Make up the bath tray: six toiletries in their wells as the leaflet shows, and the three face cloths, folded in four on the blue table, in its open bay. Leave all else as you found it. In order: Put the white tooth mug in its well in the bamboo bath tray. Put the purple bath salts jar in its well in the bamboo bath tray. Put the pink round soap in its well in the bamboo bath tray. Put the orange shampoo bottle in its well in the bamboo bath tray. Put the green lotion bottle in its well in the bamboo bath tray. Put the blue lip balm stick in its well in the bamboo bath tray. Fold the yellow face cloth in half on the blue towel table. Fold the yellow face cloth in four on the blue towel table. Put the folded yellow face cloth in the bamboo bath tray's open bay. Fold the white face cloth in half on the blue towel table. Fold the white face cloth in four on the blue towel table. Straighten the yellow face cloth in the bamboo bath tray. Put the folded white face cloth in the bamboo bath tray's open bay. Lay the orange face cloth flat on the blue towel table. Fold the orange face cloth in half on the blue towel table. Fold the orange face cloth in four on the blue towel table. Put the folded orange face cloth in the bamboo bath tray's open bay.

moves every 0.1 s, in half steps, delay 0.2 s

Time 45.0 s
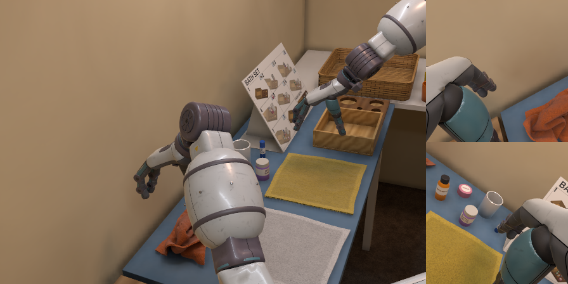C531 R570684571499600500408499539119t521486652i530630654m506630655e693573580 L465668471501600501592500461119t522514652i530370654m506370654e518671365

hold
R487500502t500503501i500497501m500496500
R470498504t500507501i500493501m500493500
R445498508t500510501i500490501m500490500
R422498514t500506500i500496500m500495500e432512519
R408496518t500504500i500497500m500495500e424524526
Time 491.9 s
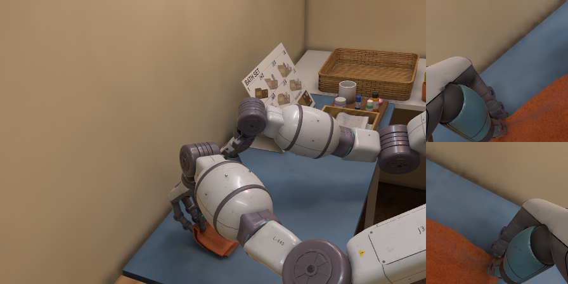C531 R499715539523596485420527553000t522545654i531565656m506564655e619685538 L472715498523596485580472447000t521457654i532440654m506438654e538656393

L491510504
R496500503 L496500503
hold
hold
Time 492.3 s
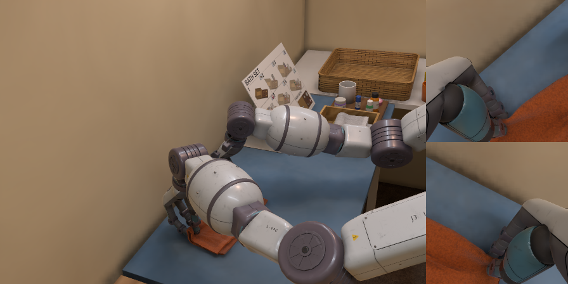C531 R496718542526595483421531552000t522545654i531565656m506564655e616683537 L468718500526595483579469448000t521457654i532440654m506438654e538656398

hold
hold
hold
L498500499
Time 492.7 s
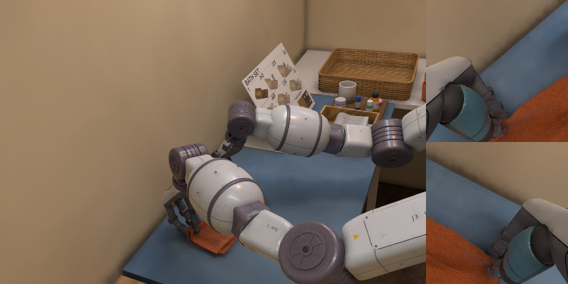C531 R496718542526595483421531552000t522545654i531565656m506564655e616683538 L468718500526595483580469448000t521457654i532440654m506438654e538656398

hold
hold
hold
Rt502524491i498485494m500495496 Lt503474491i497511495m500503498
R500498500t500507496i499502499m499508499 L500498500t502491496i498496500m500490500
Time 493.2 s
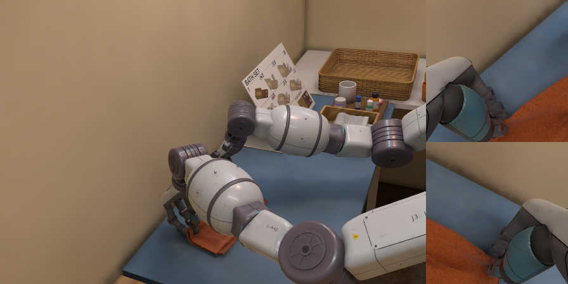C531 R496718542526595483421531552000t522545654i531565656m506564655e616683537 L468718500526595483580469448000t521457654i532440654m506438654e538656398

Rt499487499i499519500m499519500 Lt501512499i499476502m500476501
R498496499t499480500i499524499m500524501 L500498500t501520500i499476501m501480501
Rt500477500i499523498m500518500 L500498500t501522500i499479499m500485500
R500498500t500488500i500511499m500510500 Lt500510500i499488498m500491500
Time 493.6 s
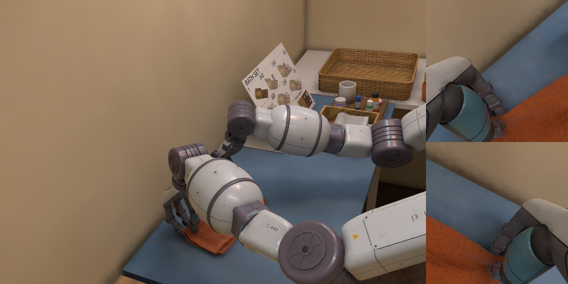C531 R496718542526595483421531552025t521536653i530580655m505581655e616683538 L468718500526595483580469448026t521465653i531420656m506418654e538656398

R502498501t500497500 L500496500i500495499
hold
R500496500 L500496500
hold
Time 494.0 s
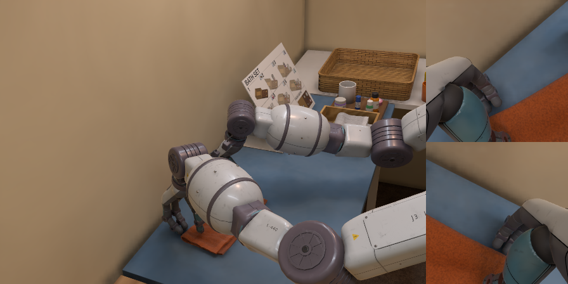C531 R496717542526595483421531552046t521525653i530591654m505591655e616683538 L468717500526595483580469448046t521475653i530409655m506410654e538655398

L500498500
R500498500 L500498500
hold
R500496500 L500498500
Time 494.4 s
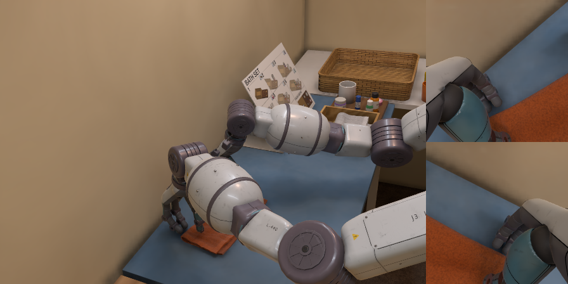C531 R496717542526595483421531552046t521525653i530591654m505591655e616683538 L468717500526595483580469448046t521475653i530409655m506409654e538655398

L500498500
hold
hold
hold
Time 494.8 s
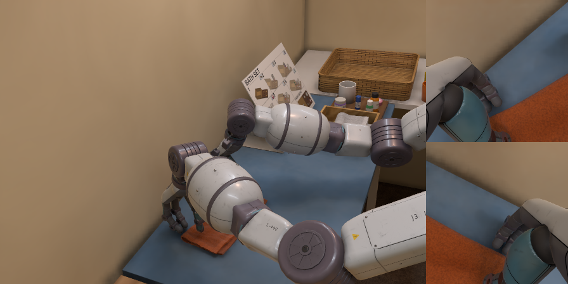C531 R496716542526595483421531552046t521525653i530591654m505591655e616683538 L468717500526595483580469448046t521475653i530409655m506409654e537655398

R500484500501500503500t500499500i500501500m500501500 L500488500501500503500
R501466498503500506500t500495500i500504500m500505500 L501472498503500504500
R506448494506496510500t500492500i500508500m500508500 L505452491503500506500
R510448490508490511500t500491500i500508500m500509500 L509444484505500507500
R511460488506480510500i500506500 L513444473506498510500e494492442
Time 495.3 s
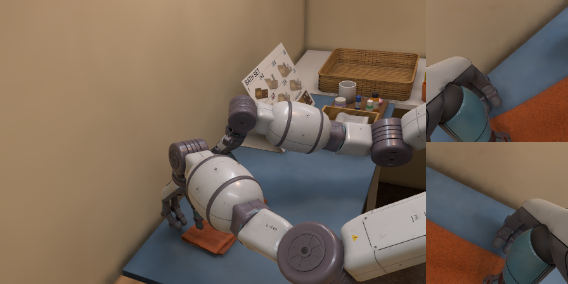C531 R496711542522596485419527552054t521521653i530595654m505596655e617683539 L468712499523596485580472447046t521475653i530409655m506409654e537654395

R508474490504474509500 L513448464508496511500
R508484490502470508500 L517454457508496514500
R507486488502468508500 L520458452510496515500
R510486487501468507500 L521458450508496514500
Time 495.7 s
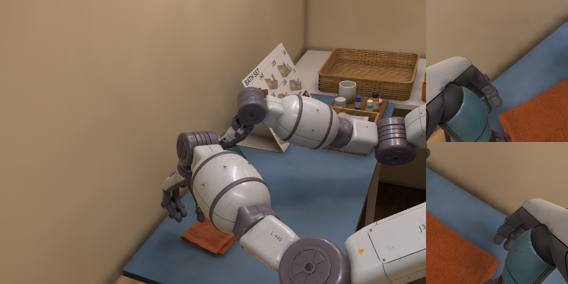C531 R498704540517598492410519539066t521515653i530601654m505601655e621684542 L471701493515598490583482448046t521475653i530409655m506409654e537654382

R511486488501468507500 L520460447508496511500
R510488487501470510500 L519458449508496511500
R510490487501470510500 L519462449508496511500
R509490484502468508500 L520460452508496511500
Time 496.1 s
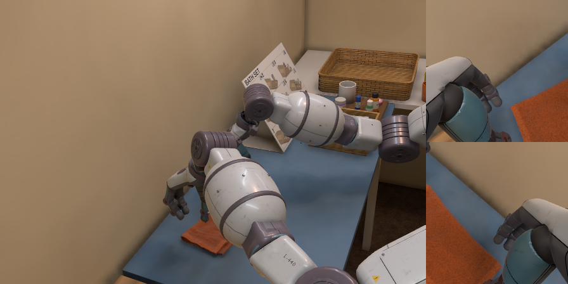C531 R500702537513599497403513518066t521515653i530601654m505602655e625685546 L474693483505600496586494450046t521475653i530409655m506409654e539655366

R507490483501468507500 L519458449508496511500
R504494484499468506500 L522460448506496510500e515488433
R503496486499468506500 L522464448506496510500e516486434
R502494488498468503500 L524466449506496510500e521486434
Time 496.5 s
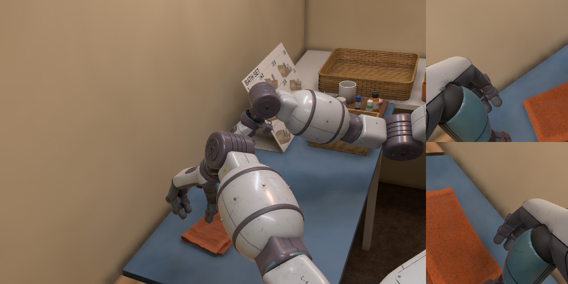C531 R501700534508600500400508496066t521515653i530601654m505602655e628685548 L478684473497600502588504452046t521475653i530409655m506409654e542654352

R502496488498468503500 L525470447506496510500
R501496487496468503500 L527472447506496510500
R501500487496468503500 L529478443504496509500
R499498486498468503500 L529476443504496509500
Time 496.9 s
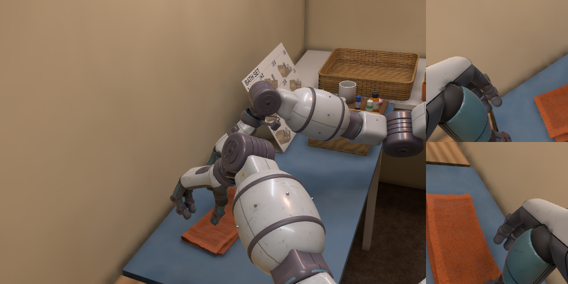C531 R501699531505600501404505474066t521515653i530601654m505602655e629683551 L483678462489599506588513455046t521475653i530409655m506409654e547651339

R499498486498468503500 L529476443502498508500
R501500487499468502500 L530478446502498508500
R499500486497468501500 L528478445504496509500
R499500486496468503500 L528478445505496507500
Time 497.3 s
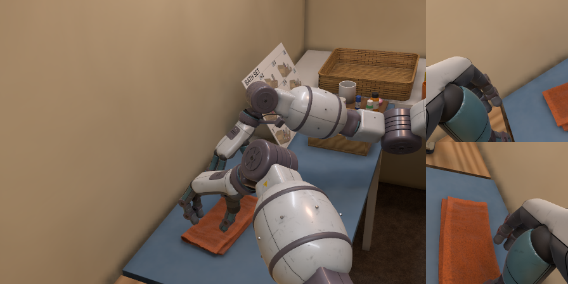C531 R501699528503600501412503452066t521515653i530601654m505602655e627681552 L488673451482598508588520457046t521475653i530409655m506409654e553648326

R498500483496468503500 L529478443503496506500e533464432
R499498486498468503500 L529476443502498508500
R498500483499468502500 L531478444504498509500
R499502486499468502500 L530478446505496507500
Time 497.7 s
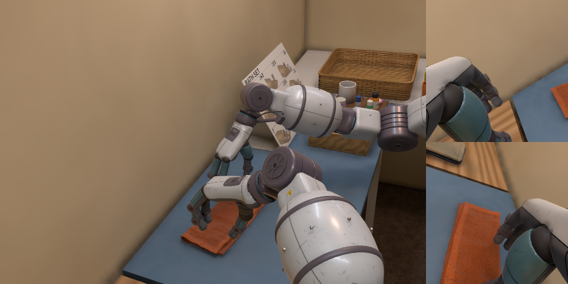C531 R501699525501600500425500434066t521515653i530601654m505602655e624679552 L494668440476596510588527460046t521475653i530409655m506409654e561642312

R499500486498470503500 L527478447505496507500
R498500487498474503500 L523482455503498506500
R499500490499480502500 L518488467502498505500
L510492483
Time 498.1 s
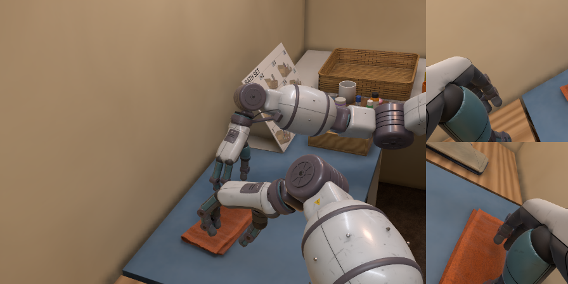C531 R501699522499600499440498420066t521515653i530601654m505602655e621677552 L499664429470594513587533463046t521475653i530409655m506409654e569634300

L503498495500500500500
R500502500
hold
hold
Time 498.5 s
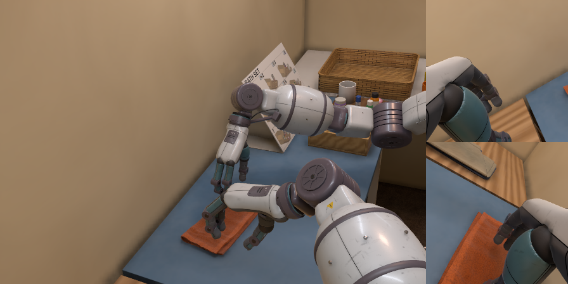C531 R500699522499600499444498417066t521515653i530601654m505602655e620676551 L500663427469594513587534464046t521475653i530409655m506409654e571631298

R497508494
R492518486500498500500
R487530479
R482536474499498497500
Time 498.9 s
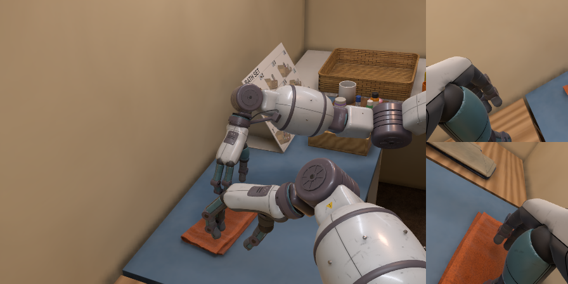C531 R500701520499600499444498417066t521515653i530601654m505602655e619677550 L501663427469594513587534464046t521475653i530409655m506409654e571631298

R482542471499498497500
R482544471
R487548479
R493550484
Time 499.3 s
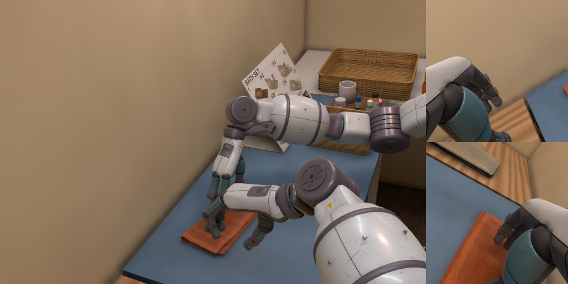C531 R496709515500600498446499416066t521515653i530601654m505602655e616678546 L500663427469594513587534464046t521475653i530409655m506409654e571631298

R496542491
R497532496
R500518500
hold
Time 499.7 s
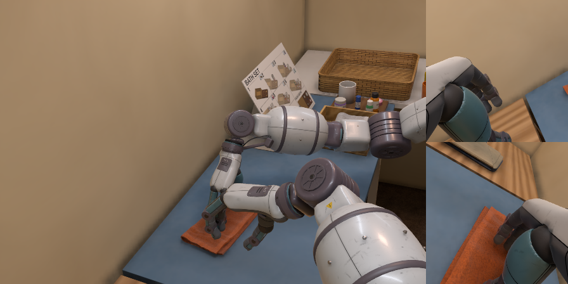C531 R495717513500600498446499416066t521515653i530601654m505602655e616680543 L500663427469594513587534464046t521475653i530409655m506409654e571631298

hold
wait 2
R500502500
R500504500
R500508500
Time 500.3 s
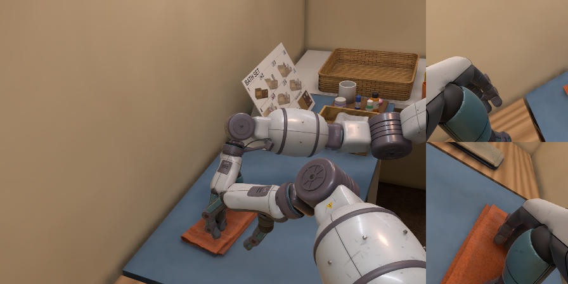C531 R495718513500600498446498416066t521515653i530601654m505602655e616680543 L500663427469594513587534464046t521475653i530409655m506409654e571631298

R500508500
R500510500
R500510500
R500510500
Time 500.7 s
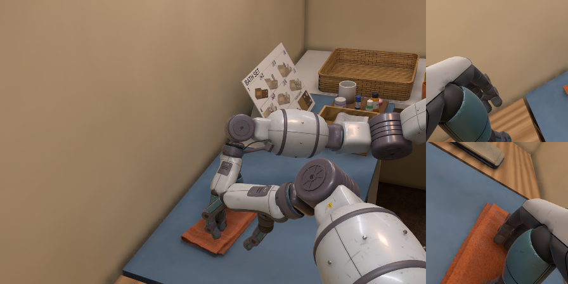C531 R495719513500600498446498416066t521515653i530601654m505602655e617681542 L500663427469594513587534464046t521475653i530409655m506409654e571631298

R500510500
Rm501500500
Rt501500500
hold
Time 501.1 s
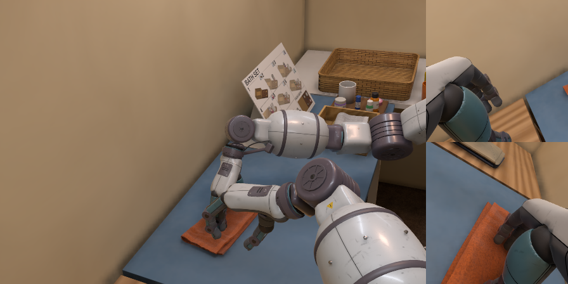C531 R495720513500600499446499416067t521514653i530601654m506601654e617681542 L501663427469594513587534464046t521475653i530409655m506409654e571631298

hold
Ri500500501
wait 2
Rt500504500i500497500m500496500
Rt500505500i500495499m500495500
hold
Rt500505500i500495500m500495500
Ri500495500m500495500
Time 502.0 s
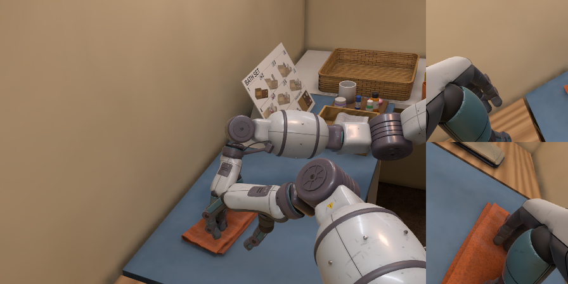C531 R495720513500600499446499416061t521516653i530597654m506598654e617681542 L501663427469594513587534464046t521475653i530409655m506409654e571631298

Rt500505500i500495500m500495500
Ri500495500m500495500
Rt501505500i500495500m500495500
Rt501505500i500495500m500495500
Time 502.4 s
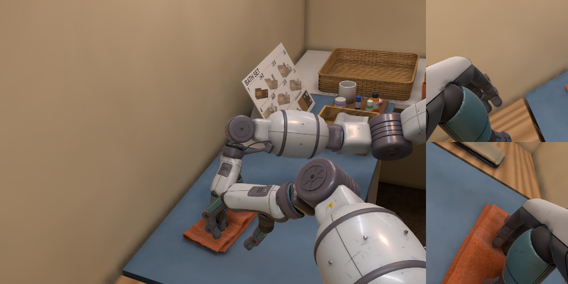C531 R495720513500600499446499416054t521518653i530592655m506592654e617681542 L501663427469594513587534464046t521475653i530409655m506409654e571631298

Rt501505500i500495500m500495500
R500508500t500506500i500495500m500495500
Ri500495500m500495500
Rt500506500i500495500m500495500
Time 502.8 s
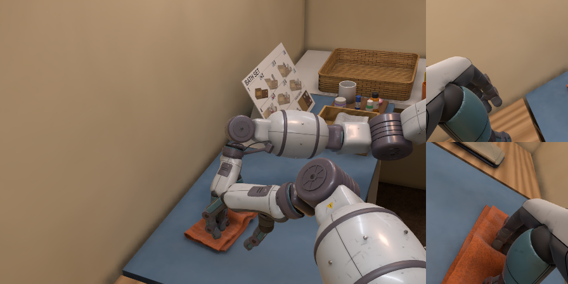C531 R495720513500600499446499416045t521521653i530586655m506586654e616681542 L501663427469594513587534464046t521475653i530409655m506409654e571631298

Rt500506500i500495500m500495500
Rt500506500i500495500m499495500
Rt501507500i500494500m499495500
R500510500t501507500i500494500m500495500
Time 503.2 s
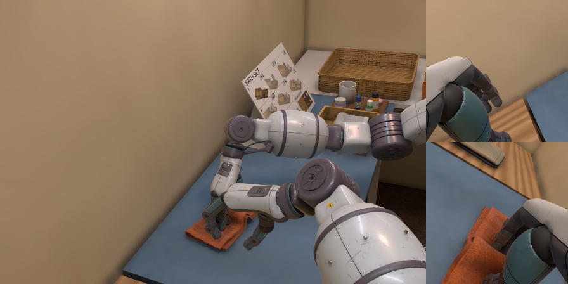C531 R495720513500600499446499416034t521526654i530580655m506580654e616681542 L501663427469594513587534464046t521475653i530409655m506409654e571631298

Rt501507500i500494500m500495500
Rt500507499i500494499m500495500
R502510501t500507499i500494499m500495500
Rt500507500i500494500m500495500
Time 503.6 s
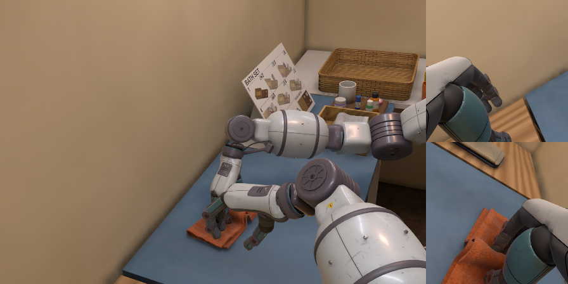C531 R495720513500600499446499416021t521532654i530574655m506574654e616681542 L501663427469594513587534464046t521475653i530409655m506409654e571631298

Rm500495500
Rt500506500i500495500m500495500
Rt500502499i500493499m500495500
Ri500493499m500495500
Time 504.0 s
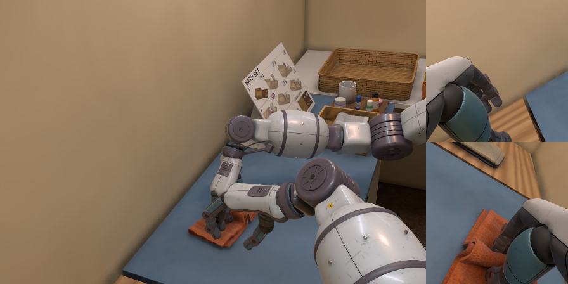C531 R495720513500600499446499416013t521536654i530569655m506569655e617681542 L501663427469594513587534464046t521475653i530409655m506409654e571631298

Ri500495499m500494499
Ri500499499m500494499
R501508503t501508499i500495498m500498499
R501510503t502517496i499489496m501497498
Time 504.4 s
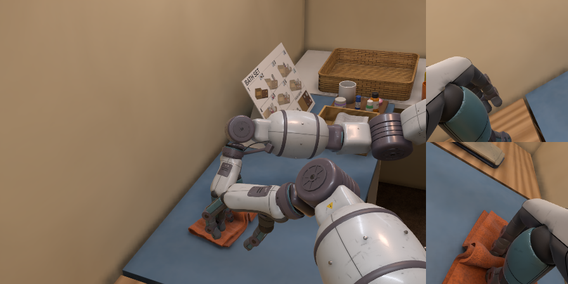C531 R495720513499600498446498416011t521534653i530566655m505564655e617681542 L501663427469594513587534464046t521475653i530409655m506409654e571631298

Rt503526493i499484494m501494496
Rt503527492i499483493m501492496
Ri499483493
hold
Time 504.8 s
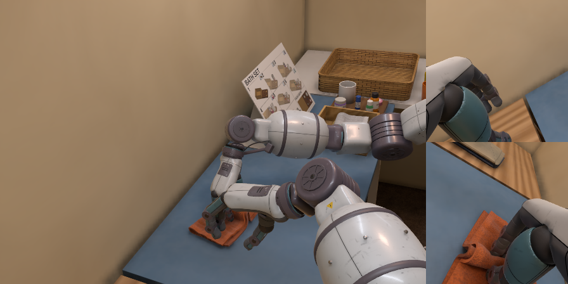C531 R495720513500600498446499416005t520538653i530563655m506564654e617681542 L501663427469594513587534464046t521475653i530409655m506409654e571631298

Rt504525492
Rt504526492i499483493
Rm500492497
hold
Rm501491496
Ri496484493
Rt503527491
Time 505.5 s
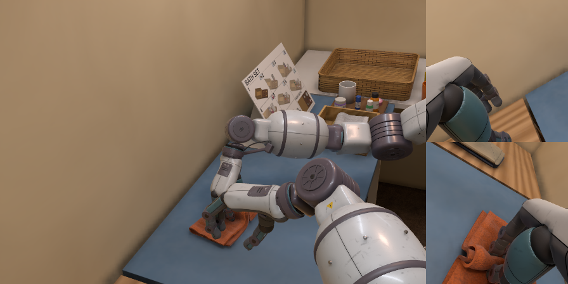C531 R495720513500600499446498416004t521538653i533562655m505563654e616681542 L501663427469594513587534464046t521475653i530409655m506409654e571631298

hold
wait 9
R500494500
R502484501
R501466503
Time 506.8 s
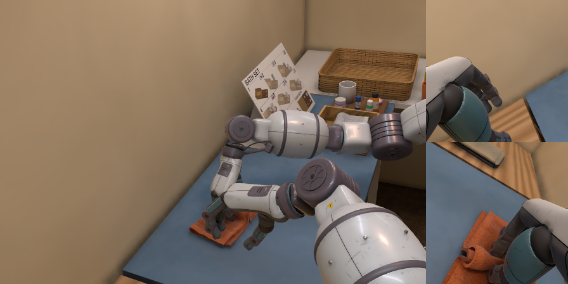C531 R495720513500600498446499416004t520538653i531562655m507563654e617681542 L501663427469594513587534464046t521475653i530409655m506409654e571631298

R501450503i497483493
R501436503499498502500
R503438502
R503438502500502500500m500491496
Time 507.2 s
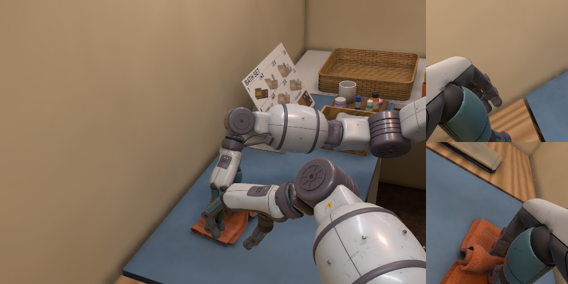C531 R495710513499600498446498416005t519538653i527562655m507563654e616678544 L500663427469594513587534464046t521475653i530409655m506409654e571631298

R505438503501506498500i502483493
R509440505501510498500t506528491
R512442507501512498500
R519444511501512498500 L500500500
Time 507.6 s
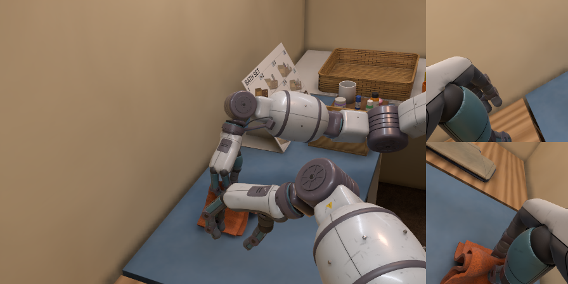C531 R496698514499600499443499418005t518537653i525562654m506563654e615676547 L500663427469594513587534464046t521475653i530409655m506409654e571631298

R524446514501512498500
R531458519501512498500
R535470519501516498500
R531484519501522498500
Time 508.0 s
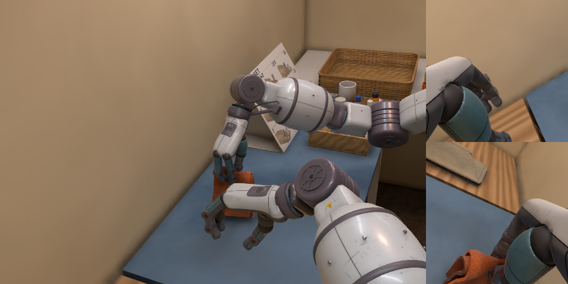C531 R500688516500600500437500422005t518537653i526562654m506563654e617675550 L500663427469594513587534464046t521475653i530409655m506409654e571631298

R526492515500528496500i503483493
R524498515500532496500
R529500518500534496500
R535502519500534496500
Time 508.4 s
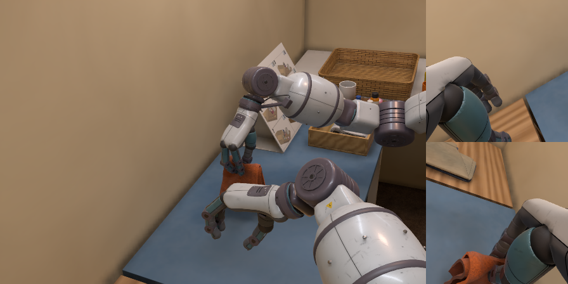C531 R507685520502600500423501436005t518537653i529561655m506563655e624677554 L500663427469594513587534464046t521475653i530409655m506409654e571631298

R541500525503534495500
R543500526503534495500
R543498526502532497500
R544500524500532496500
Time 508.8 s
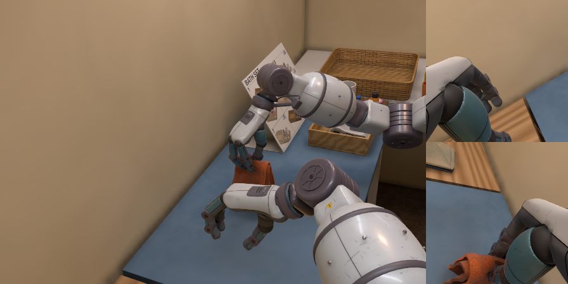C531 R514685525505600500410504456004t518537653i530561654m506563655e633681557 L500663427469594513587534464046t521475653i530409655m506409654e571631298

R544500524500532496500
R543500526501534494500
R543500526503534495500
R541500525502534497500
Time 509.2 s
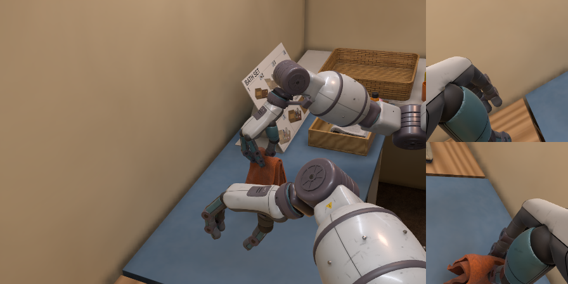C531 R523685530507600499403507478004t517537653i530561654m506563655e641684559 L500663427469594513587534464046t521475653i530409655m506409654e571631298

R543500526502532497500
R543500526501532494500
R543500526501534494500
R541500525501534494500
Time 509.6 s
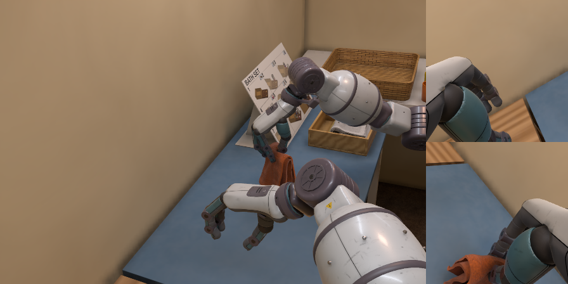C531 R532685535509600498400509501004t517537653i530561654m506563655e648686561 L500663427469594513587534464046t521475653i530409655m506409654e571631298

R543500526503534495500
R543500526503532495500
R541500525502532497500
R534500521500526496500
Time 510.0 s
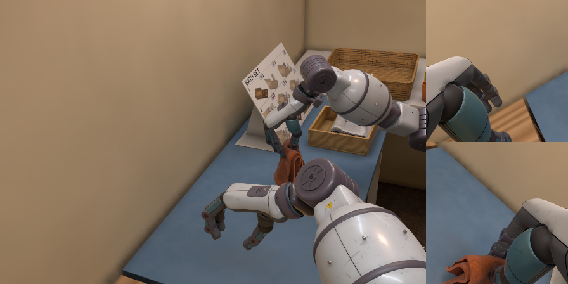C531 R541685540511599496404512524004t517537653i530561654m506563655e654688561 L500663427469594513587534464046t521475653i530409655m506409654e571631298

R526500515500520496500
R514500508
R503502502501504498500
hold
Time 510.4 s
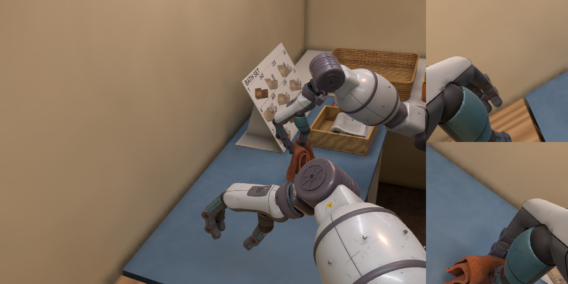C531 R546685543512599494408514538004t516538653i530561654m506563655e658689561 L500663427469594513587534464046t521475653i530409655m506409654e571631298

hold
hold
hold
hold
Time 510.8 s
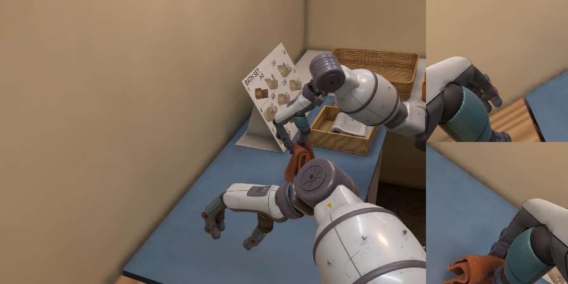C531 R546685543513599494409514538004t516538653i530561654m506563655e657689561 L500663427469594513587534464046t521475653i530409655m506409654e571631298

hold
hold
hold
hold
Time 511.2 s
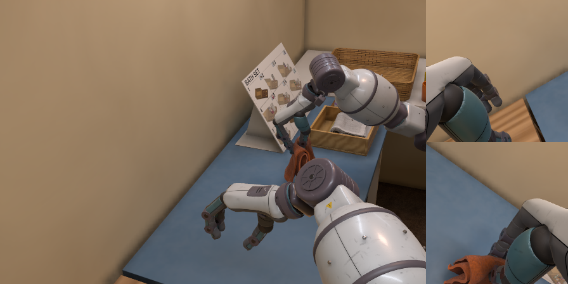C531 R546685543513599494409514538004t516538653i530561654m506563655e657689561 L500663427469594513587534464046t521475653i530409655m506409654e571631298

hold
hold
hold
hold
hold
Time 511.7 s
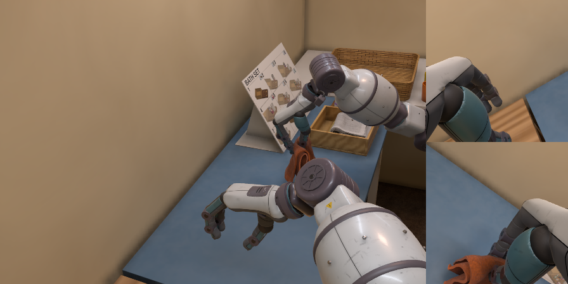C531 R546685543513599494409514538004t516538653i530561654m506563655e657689561 L500663427469594513587534464046t521475653i530409655m506409654e571631298

R496508503498500495500
R491518504495500488500
R480526507492502482500
R469530510493502480500
R463528514494500483500
R459526516495500488500
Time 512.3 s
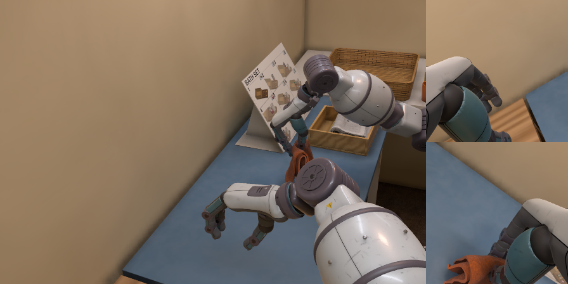C531 R544688544521597491410523538004t516537653i530560654m506563655e651687560 L500663427469594513587534464046t521475653i530409655m506409654e571631298

R459522516498500492500
R459522516498500495500
R460520519498500495500
R461522517497500496500
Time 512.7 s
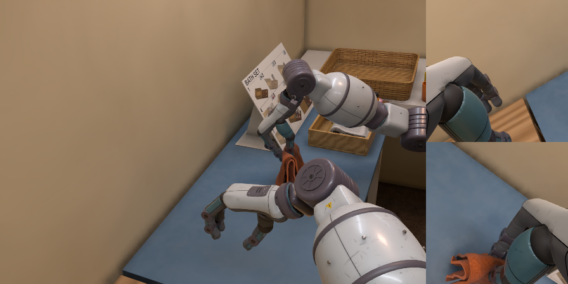C531 R536693547530595488413532537004t517537653i530560654m506563655e643685559 L500663427469594513587534464046t521475653i530409655m506409654e571631298

R461522517497500496500t507529491
R462526515497500496500
R462526515
R464528515
